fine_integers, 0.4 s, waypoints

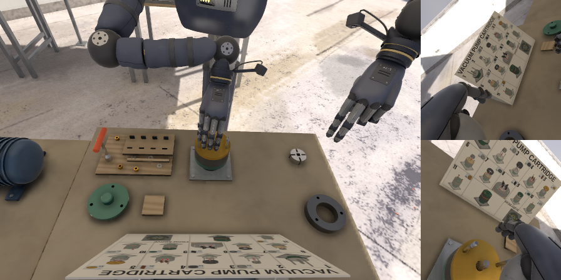R 390 84 998, -1 -3 -100, 100 8 -1, 96, tips 15 -21 117, 21 120 115, 4 121 116, -13 122 112, -28 117 93. L 421 370 1150, 0 0 -100, -91 42 0, 96, tips 15 12 123, 24 -105 124, 6 -106 126, -10 -40 66, -21 -39 60. Base. Camera 864 145 1490, -65 -11 -75, -23 97 6
38952,8436,99826,21207,22973,-450,9600,1477,-2080,11719,2114,11983,11501,388,12095,11561,-1273,12241,11222,-2801,11672,9260,42140,37044,114979,-16910,26475,15,9600,1526,1234,12287,2374,-10542,12442,580,-10608,12586,-982,-3985,6595,-2149,-3871,5995,0,0,0

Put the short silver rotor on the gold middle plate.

38932,8453,102231,21195,22976,-489,9600,1477,-2680,11419,2142,12018,11479,415,12099,11548,-1273,12141,11222,-2789,11836,9093,42135,37036,115016,-16906,26470,18,9600,1526,1265,12282,2333,-10512,12459,586,-10626,12583,-987,-3982,6585,-2126,-3866,6001,4,0,0
